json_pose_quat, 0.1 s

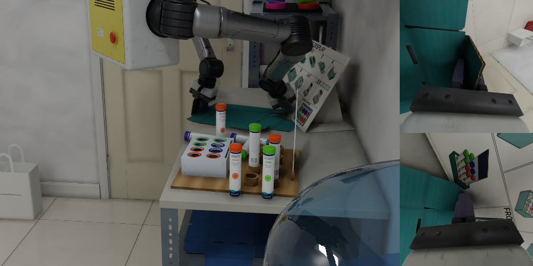R 613 -56 900, 63 11 -77, 69 -55 48, 0. L 362 196 882, -15 30 -94, -44 83 34, 14. Base. Camera -741 -1607 1528, 49 80 -34, 85 -52 0
{"right": {"position": [0.613, -0.056, 0.900], "rotation": [0.113, 0.819, 0.463, 0.320], "gripper": 0.000}, "left": {"position": [0.362, 0.196, 0.882], "rotation": [0.039, 0.235, -0.956, -0.168], "gripper": 0.014}, "base": [0.000, 0.000, 0.000]}

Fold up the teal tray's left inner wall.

{"right": {"position": [0.621, -0.051, 0.898], "rotation": [0.112, 0.818, 0.463, 0.321]}, "left": {"position": [0.361, 0.196, 0.880], "rotation": [0.044, 0.235, -0.956, -0.168], "gripper": 0.008}}
